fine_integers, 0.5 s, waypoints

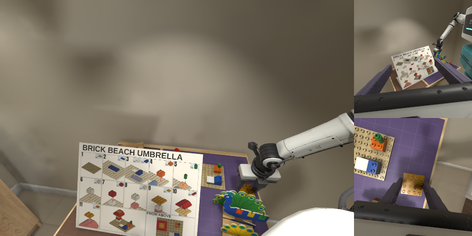R 284 -527 16, 16 -14 -98, -65 -76 0, 63. L 378 271 378, 27 -95 -16, -96 -28 4, 128. Base. Head -37 32. Camera 142 -54 620, 68 -51 -53, -60 -80 0
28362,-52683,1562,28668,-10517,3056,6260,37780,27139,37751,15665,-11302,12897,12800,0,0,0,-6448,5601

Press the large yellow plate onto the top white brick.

27668,-53983,7682,28440,-11089,2937,5269,37777,27140,37750,15689,-11291,12907,12800,0,3,1,-6442,5601
